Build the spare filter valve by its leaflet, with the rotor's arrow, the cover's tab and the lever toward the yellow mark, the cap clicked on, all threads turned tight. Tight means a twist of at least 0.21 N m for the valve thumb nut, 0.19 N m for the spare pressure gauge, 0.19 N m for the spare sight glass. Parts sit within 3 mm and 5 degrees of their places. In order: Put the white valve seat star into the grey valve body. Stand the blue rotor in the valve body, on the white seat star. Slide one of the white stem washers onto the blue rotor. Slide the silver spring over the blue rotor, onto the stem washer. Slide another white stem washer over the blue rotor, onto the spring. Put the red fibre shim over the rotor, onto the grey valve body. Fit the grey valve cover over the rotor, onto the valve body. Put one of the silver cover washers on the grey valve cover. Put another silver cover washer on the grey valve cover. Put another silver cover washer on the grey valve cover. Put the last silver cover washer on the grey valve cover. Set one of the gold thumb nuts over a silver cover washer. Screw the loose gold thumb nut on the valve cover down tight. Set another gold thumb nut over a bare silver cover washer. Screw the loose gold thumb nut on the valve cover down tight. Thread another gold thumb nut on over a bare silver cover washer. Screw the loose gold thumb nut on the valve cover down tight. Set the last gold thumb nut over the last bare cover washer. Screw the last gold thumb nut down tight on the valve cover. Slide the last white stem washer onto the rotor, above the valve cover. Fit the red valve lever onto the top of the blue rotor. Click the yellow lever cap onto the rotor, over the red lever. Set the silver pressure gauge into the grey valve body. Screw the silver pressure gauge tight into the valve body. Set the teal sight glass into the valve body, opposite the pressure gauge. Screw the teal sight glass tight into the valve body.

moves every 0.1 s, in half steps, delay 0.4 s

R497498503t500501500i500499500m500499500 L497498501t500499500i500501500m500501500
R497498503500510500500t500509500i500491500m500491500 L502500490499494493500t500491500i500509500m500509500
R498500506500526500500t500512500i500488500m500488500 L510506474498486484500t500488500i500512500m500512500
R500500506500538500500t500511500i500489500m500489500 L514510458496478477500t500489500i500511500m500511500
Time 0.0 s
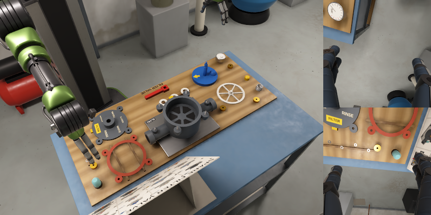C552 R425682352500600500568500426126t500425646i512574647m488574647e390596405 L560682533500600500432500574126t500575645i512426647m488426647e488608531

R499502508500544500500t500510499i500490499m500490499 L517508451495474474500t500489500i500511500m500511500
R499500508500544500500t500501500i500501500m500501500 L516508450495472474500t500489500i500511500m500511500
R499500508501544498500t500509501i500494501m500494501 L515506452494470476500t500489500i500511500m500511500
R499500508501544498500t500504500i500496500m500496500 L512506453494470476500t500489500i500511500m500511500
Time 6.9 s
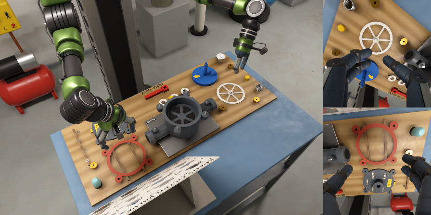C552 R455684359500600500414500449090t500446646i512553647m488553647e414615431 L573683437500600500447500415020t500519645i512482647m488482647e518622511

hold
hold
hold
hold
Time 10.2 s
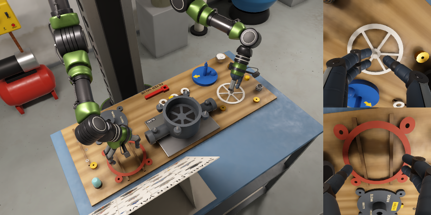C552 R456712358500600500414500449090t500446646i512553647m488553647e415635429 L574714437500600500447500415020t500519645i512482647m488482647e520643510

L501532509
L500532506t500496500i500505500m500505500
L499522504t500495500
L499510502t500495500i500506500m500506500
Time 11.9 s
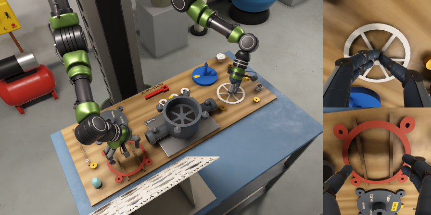C552 R456712358500600500414500449090t500446646i512553647m488553647e415635429 L574720438500600500447500415003t500512645i512496645m488487647e521642509

L429406452500520500500t500495498i500501500m500507497
L416426441499520502500i500501500
L408444435499520502500
L400456432501518503500
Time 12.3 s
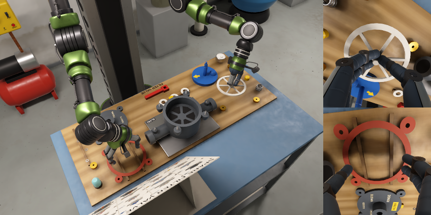C552 R456712358500600500414500449090t500446646i512553647m488553647e415635429 L570703435501600500440500420001t500510645i512496645m488488647e519643510

L398462431500518500500t500497499i500499500
L397464429500518500500m500506498
L397468429499518502500t500499500i500498501m500505499
L397472429499518502500
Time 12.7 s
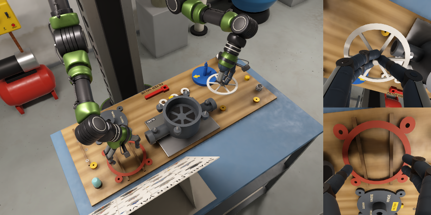C552 R456712358500600500414500449090t500446646i512553647m488553647e415635429 L555690424501600500430500428000t500510645i512497645m488488647e515643507

L397478429499520502500m500505498
L397490429499522502500t500498499
L401506430499522502500
L422532447499518502500t500497499
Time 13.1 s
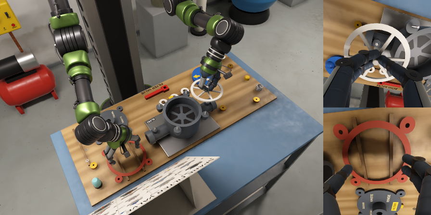C552 R456712358500600500414500449090t500446646i512553647m488553647e415635429 L536684411500600500423501437001t500510645i512495645m488488647e512641500

L449548467498514499500t500496499
L475540486t500496498i500501499m500505498
L492520499497504501500t500495498m500506498
Lt500496499
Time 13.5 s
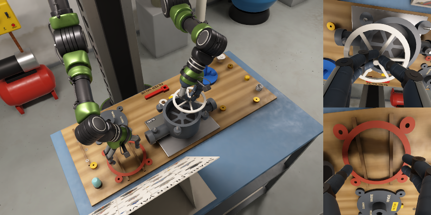C552 R456712358500600500414500449090t500446646i512553647m488553647e415635429 L518683397500600501415500448002t500511645i512495646m488488647e509638490

Lt500499500i500499501m500505499
Li500498501m500505498
hold
Lt500498499
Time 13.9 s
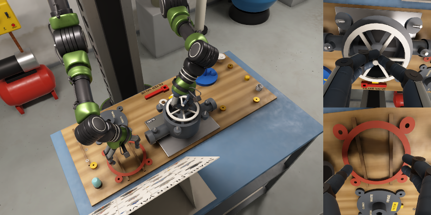C552 R456712358500600500414500449090t500446646i512553647m488553647e415635429 L513690394500600500412500452001t500510645i512496645m488488647e507636487

L497510501503502497500
L496530500505504493500
L494544498507504494500
L496548499504504495500
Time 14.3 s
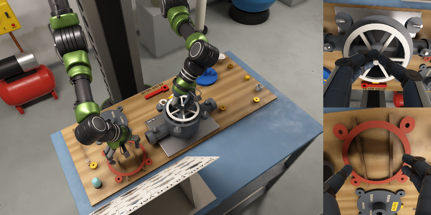C552 R456712358500600500414500449090t500446646i512553647m488553647e415635429 L513690394500600500412500452002t500511645i512494646m488488647e507636487

L498546499
L499544504
L499534504
hold
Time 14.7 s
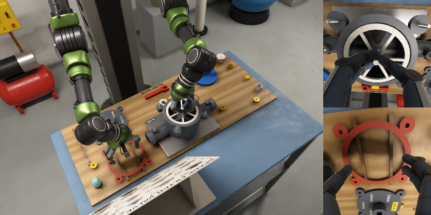C552 R456712358500600500414500449090t500446646i512553647m488553647e415635429 L513695394503600503411504454002t500511645i512494646m488488647e506636485

L501506503
L501500503
hold
hold
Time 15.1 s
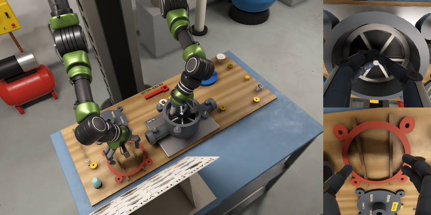C552 R456712358500600500414500449090t500446646i512553647m488553647e415635429 L512703394504600504411505455002t500511645i512494646m488488647e506635484

Lt500499499m500502499
Lt500501500m500501500
Lt500502500i500498500m500498500
Lt500503500i500497500m500497500
Lt500504500i500495500m500496500
Lt500505501i500493501m500496500
Lt500506501i500493501
Lt500506501m500500499
L499488502i500497500
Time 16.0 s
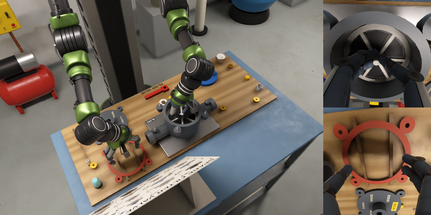C552 R456712358500600500414500449090t500446646i512553647m488553647e415635429 L513703394504600503411505454005t500512645i512493646m488486647e506635484

L499468502t500504501
L499446502501500498500t500500501
L499432502t500498500
L499432504
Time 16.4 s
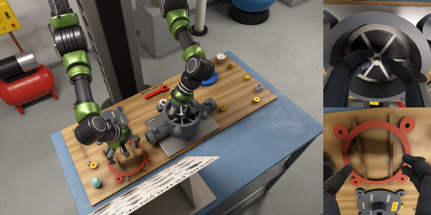C552 R456712358500600500414500449090t500446646i512553647m488553647e415635429 L513703394504600503411505454015t500517645i512486647m488483647e506635484

L501440503
L501458503
hold
hold
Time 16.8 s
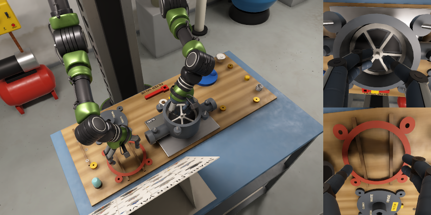C552 R456712358500600500414500449090t500446646i512553647m488553647e415635429 L513695394504600503411505455017t500519646i512484646m488484646e506635485

hold
L512482530499488502500t500504499i500495500m500496500
L526468560497478501500t500505499i500494500m500494500
L541468592497468501500t500505500
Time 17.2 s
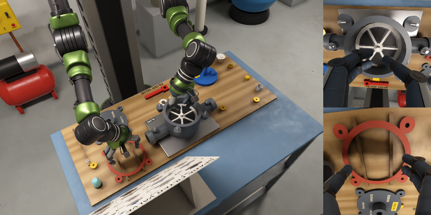C552 R456712358500600500414500449090t500446646i512553647m488553647e415635429 L513687394504600504411506455016t500518646i512484646m488484646e506635484

L549480610497466501500i500497500
L551492620497464501500
L553498620499466502500
L553502620499466502500
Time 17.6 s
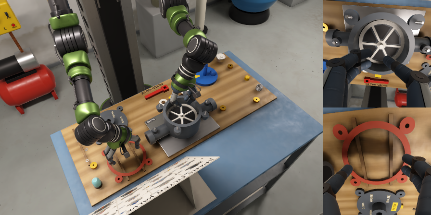C552 R456712358500600500414500449090t500446646i512553647m488553647e415635429 L514685398504600503414505449022t500520645i512481646m488481646e506638489

L554504618500466500500
L553508620500466500500
L553510620500466500500
L551516620500466500500
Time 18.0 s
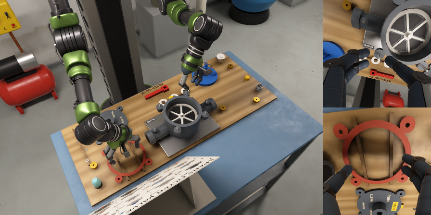C552 R456712358500600500414500449090t500446646i512553647m488553647e415635429 L523682418502600502427503432027t500523645i512478646m488478646e504645508

L552522618500464500500
L550534613500462500500
L546548605498464499500
L533562578498468499500
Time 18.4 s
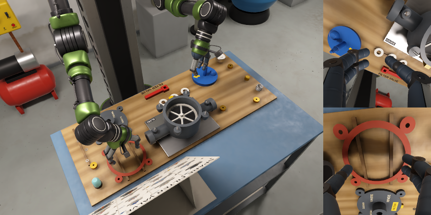C552 R456712358500600500414500449090t500446646i512553647m488553647e415635429 L533683440501600501443501418028t500523645i512478646m488478646e499648526

L522566552500476500500
L509548525500486500500
L504524510
L501506503501498498500
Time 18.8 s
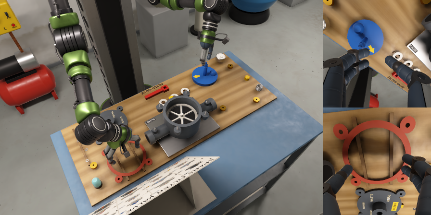C552 R456712358500600500414500449090t500446646i512553647m488553647e415635429 L541688458500600500461500408028t500523645i512478646m488478646e490648538

hold
hold
L497524503
L497548503
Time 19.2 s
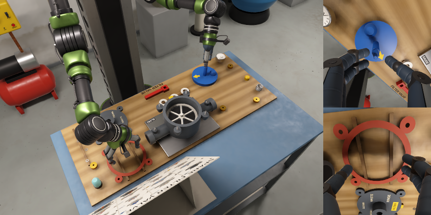C552 R456712358500600500414500449090t500446646i512553647m488553647e415635429 L545698467499600499474499403028t500523645i512478646m488478646e485648541

L497562503
L499556502t500496500i500504500m500504500
L499538502t500495500
Lt500495500i500504500m500504500
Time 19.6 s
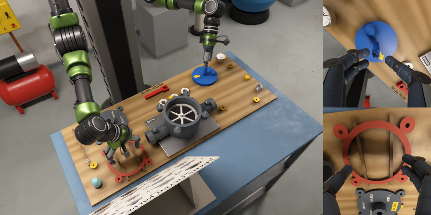C552 R456712358500600500414500449090t500446646i512553647m488553647e415635429 L545699467500600500475500403028t500523645i512478646m488478646e485648541

L499504502t500495500i500505500m500504500
Lt500495500m500504500
Lt500495500i500505500m500504500
Lt500495500i500505500m500504500
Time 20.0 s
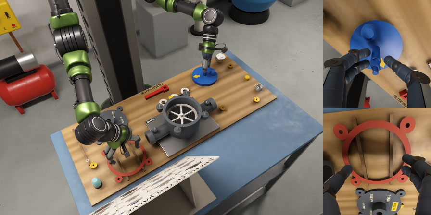C552 R456712358500600500414500449090t500446646i512553647m488553647e415635429 L545710467500600500475500403022t500520646i512481646m488481646e485648541

Lt500500499i500505500m500504500
Li500499500m500505500
Lt500498499i500501499m500499500
L499494502t500492498i500505498m500502499
